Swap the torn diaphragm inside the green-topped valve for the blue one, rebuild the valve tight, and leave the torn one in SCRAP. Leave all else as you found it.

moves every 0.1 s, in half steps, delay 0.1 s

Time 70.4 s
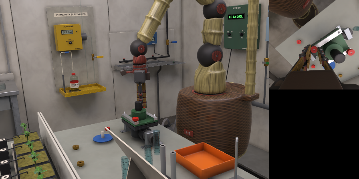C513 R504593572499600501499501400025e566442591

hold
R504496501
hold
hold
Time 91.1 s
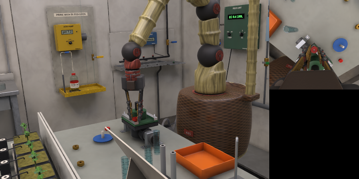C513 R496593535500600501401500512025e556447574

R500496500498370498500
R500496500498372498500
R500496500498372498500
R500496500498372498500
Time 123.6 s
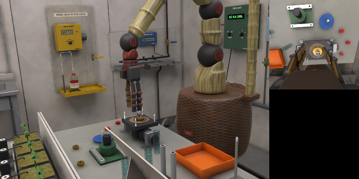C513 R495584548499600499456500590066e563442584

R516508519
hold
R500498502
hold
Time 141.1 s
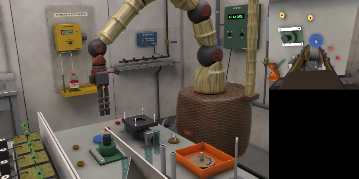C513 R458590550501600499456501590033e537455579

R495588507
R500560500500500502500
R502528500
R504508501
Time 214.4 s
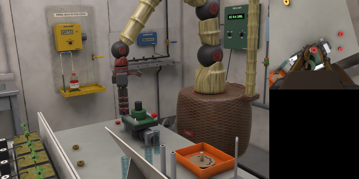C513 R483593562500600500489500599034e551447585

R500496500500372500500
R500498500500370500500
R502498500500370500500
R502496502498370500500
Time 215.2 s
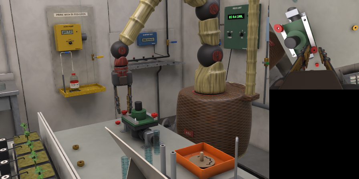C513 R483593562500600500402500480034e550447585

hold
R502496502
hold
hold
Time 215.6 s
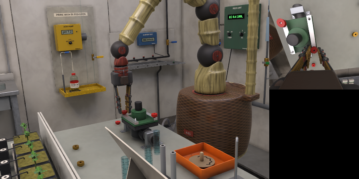C513 R483593561500600500406500465026e551447585

hold
R502498502500500500493
R502498502500500500504
R502498502500508500500
R502498502500550500500
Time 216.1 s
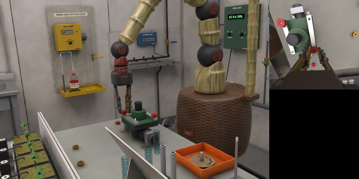C513 R483593561500600500406500466025e551447585

R502498502500596500500
R504498501500624500500
R505498503502628500500
R505498503502630500500
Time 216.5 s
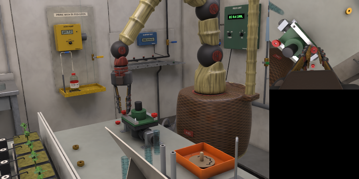C513 R482593561500600500405500530025e551447585

R505498503502630500500
R504498501500630500500
R504498501500628500500
R506498501502628500500
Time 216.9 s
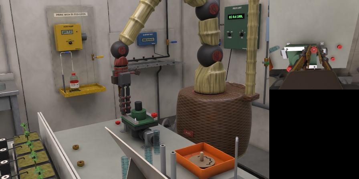C513 R483593562500600500464500593025e551447585

R506498501502630500500
R506498501502630500500
R504498501500630500500
R504498501500630500500
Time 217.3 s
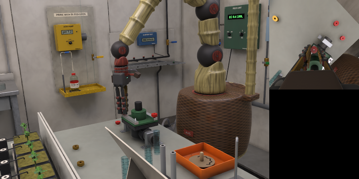C513 R483593562500600500550500587025e551447585

R504498499502630500500
R504498499502630500500
R504498499502628500500
R504498499500628500500
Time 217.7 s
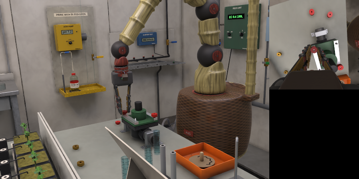C513 R483593561500600500599500515025e551447585

R504498499500630500500
R504498499500630500500
R504498499502622500510
R504498501502580500509
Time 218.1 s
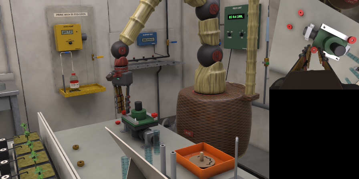C513 R483593561500600500573500432025e551447585

hold
R504498501500506500500
hold
hold
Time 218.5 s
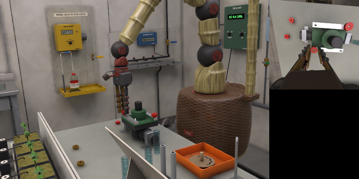C513 R483593561500600500554500416030e551447585

hold
hold
hold
R502498500500450500500
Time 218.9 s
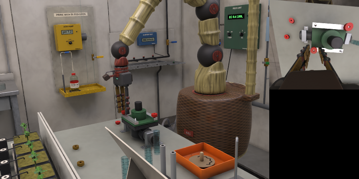C513 R483593561500600500554500416034e551447585

R502498502498400500500
R502496502498372500500
R502496502498370500500
R502496502500370500500
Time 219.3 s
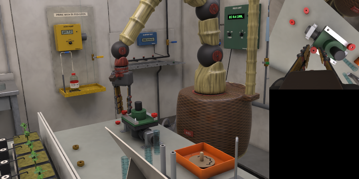C513 R483593561500600500594500467034e551447585

R502498502500370500500
R500496502498372500500
R500496502498372500500
R500496502500370500500
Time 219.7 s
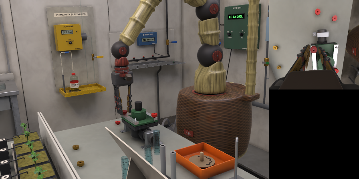C513 R483593561500600500585500553034e551447585

R502498502500370500500
R500498502500370498500
R500498502498372498500
R500496500498372500500
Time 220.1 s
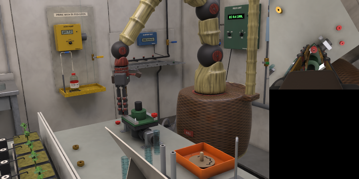C513 R483593562500600500511500599034e551447585

R502496502498370500500
R502496502500370500500
R502498500500370500500
R500498500500372500500
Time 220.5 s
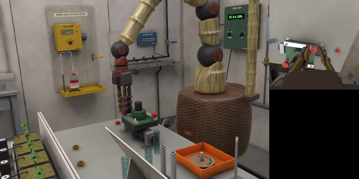C513 R483593562500600500438500578034e551447585

R502498500498372500500
R502496500498370500500
R502496502498378500487
R502496502500420500500
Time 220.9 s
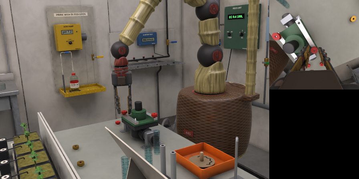C513 R483593561500600500401500489034e551447585

hold
R502498500500494500500
hold
hold
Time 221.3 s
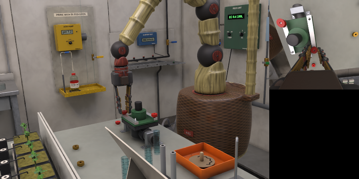C513 R483593561500600500406500465026e551447585

hold
R502498502500500500494
R502498502500508500500
R502498502500550500500
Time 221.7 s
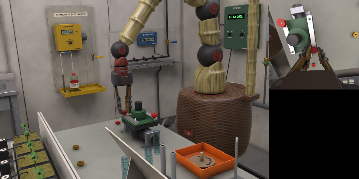C513 R483593561500600500406500465025e551447585

R502498502500596500500
R502498502502624500500
R503498504502628500500
R503498504502630500500
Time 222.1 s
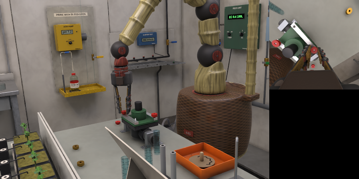C513 R483593561500600500405500530025e551447585

R505498503502630500500
R505498503502630500500
R505498503502630500500
R507498503502630500500
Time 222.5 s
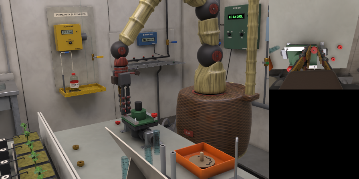C513 R482593561500600499464501593025e551447585

R506498501502628500500
R506498501502628500500
R506498501502630500500
R506498501502630500500
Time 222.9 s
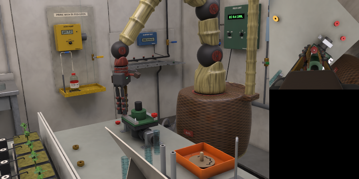C513 R482593562499600499550501587025e551447585

R506498499502630498500
R506498499502630498500
R506498499502630498500
R506498499502628498500
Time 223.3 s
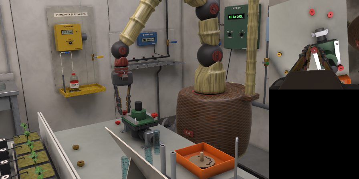C513 R483593562499600500599501514025e551447585

R505498497502628500500
R505498497500630500500
R504498497500622500510
R504498497500580500509
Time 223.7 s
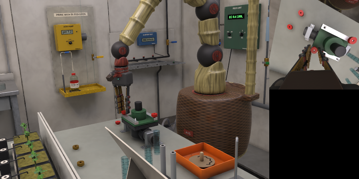C513 R483593562500600500573500432025e551447585

hold
R504498497500506500500
hold
hold
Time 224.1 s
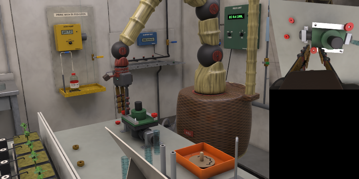C513 R483593561500600500554500416035e551447585

hold
hold
hold
hold
R502496502500450500500
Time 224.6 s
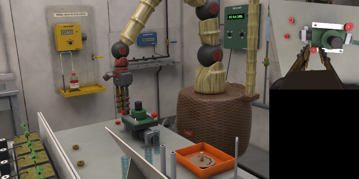C513 R483593561500600500555500416034e551447585

R502498502500400500500
R502498502498372500500
R502498502498372498500
R500496502500372498500
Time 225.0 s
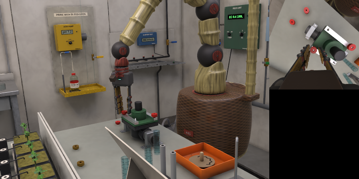C513 R483593561500600500594500467034e551447585

R500496502500372500500
R502496502498370500500
R503498504498370500500
R500496502498370500500
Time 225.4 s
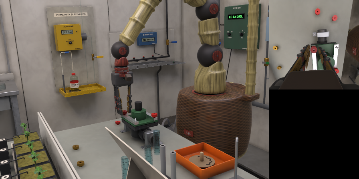C513 R483593561500600500585500553034e551447585

R500498502500372500500
R500496502500372500500
R502498502500372500500
R502496500498370500500
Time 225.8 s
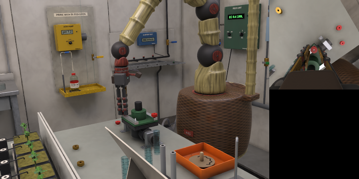C513 R483593562500600500512500599034e551447585

R502498500500370500500
R500496502500370500500
R500498502500372500500
R500496500498372498500
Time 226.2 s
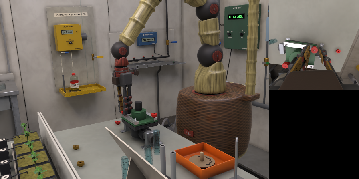C513 R483593562500600500430500571034e551447585

R502498500500372498500
R502496500500370500500
R502498502498370500500
R502496502498372500500
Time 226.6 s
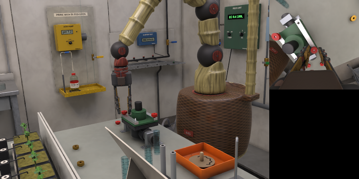C513 R483593561500600500401500490034e550448585

R502498502498380500481
R502498500500420500500
R502498500500466500500
hold
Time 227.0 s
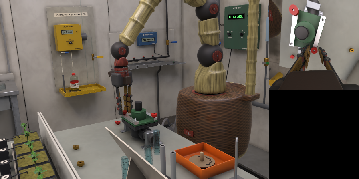C513 R483593561500600500429500429034e550448585

hold
hold
R502496502
hold
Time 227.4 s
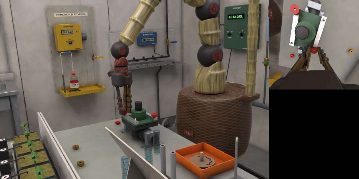C513 R483593561500600500430500429026e550448585

hold
hold
hold
hold
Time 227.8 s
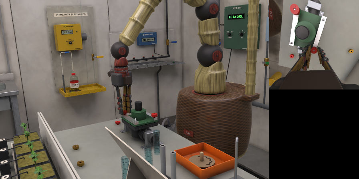C513 R483593561500600500430500429025e550448585

R502496502500550500500
R502496502500598500500
R502496502502626500500
R502496502502628500500
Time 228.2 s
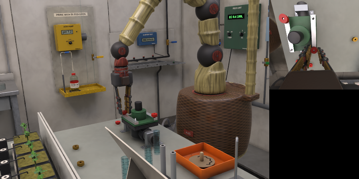C513 R483593561500600500407500464025e550448585

R502496502502628500500
R504496501500628500500
R504496501500628500500
R504496501502628500500
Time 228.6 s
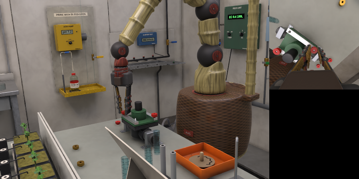C513 R482593561500600500413500550025e550448585

R504496501502628500500
R504496501502624500500
R504496501500602500500
R504496501500576500500
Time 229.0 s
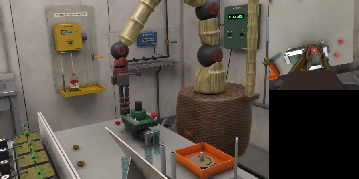C513 R483594562500600500482500598025e550448585

R504496501500560500500
R504496501500556500500
R504496501502554500500
R504496501502554500500
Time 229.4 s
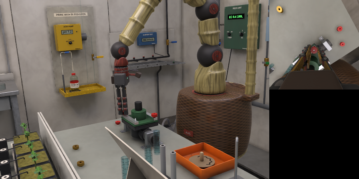C513 R483594562500600499524500597025e550447585

R504496499502554500500
R504496499500556500500
R504496499500556500500
R504496499502554500500
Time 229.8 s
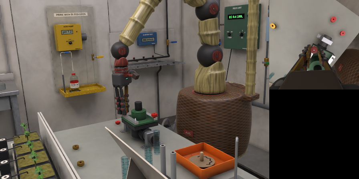C513 R483594562500600500559500581025e550448585

R504496499502554500500
R504496499500554500500
R504496499500556500500
R504496499500556500500
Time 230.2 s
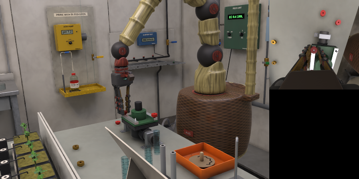C513 R483594562500600500585500553025e551447585

R504496499500556500500
R504496499500556500500
R504496499500556500500
R504496499500556500500
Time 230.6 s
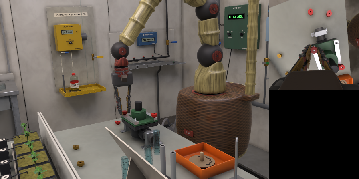C513 R483594562500600500599500517025e551447585

R504496499500556500500
R504496499500556500500
R504496499502554500500
R504496499502554500500
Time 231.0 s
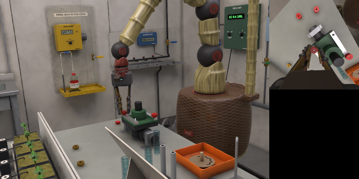C513 R483594561500600500598500479025e551447585

R504496499500556500500
R504496501500554500500
R504496501500542500500
R504496501500528500500
